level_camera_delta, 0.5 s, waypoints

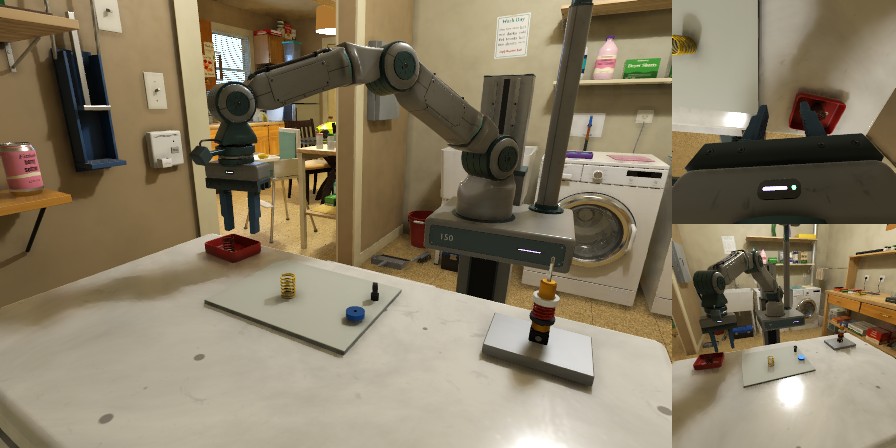R -181 222 691, 0 100 1, -94 0 34, 46. Camera 307, 0 30 95, 100 0 0

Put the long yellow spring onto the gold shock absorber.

R608512363499472501500
